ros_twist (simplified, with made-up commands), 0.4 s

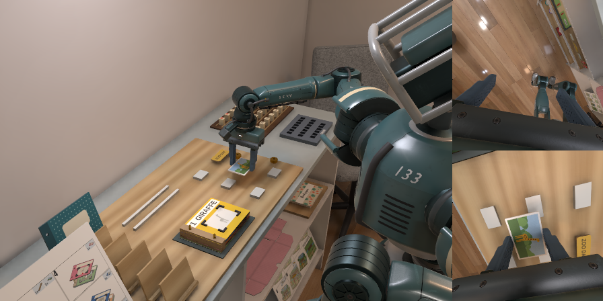R 223 -521 74, -1 -1 -100, 72 -69 0, 54. L 393 339 265, 0 0 -100, 0 -100 0, 110. Base. Camera 633 662 827, -25 -83 -49, -96 28 2

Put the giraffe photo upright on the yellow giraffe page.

right_twist: {linear: {x: 0.140, y: 0.229, z: 0.005}, angular: {x: 0.00, y: 0.00, z: 0.00}}
right_gripper: {position: 0.044}
left_twist: {linear: {x: 0.000, y: 0.000, z: 0.000}, angular: {x: 0.00, y: 0.00, z: 0.00}}
left_gripper: {position: 0.110}
cmd_vel: {linear: {x: 0.000, y: 0.000}, angular: {z: 0.000}}
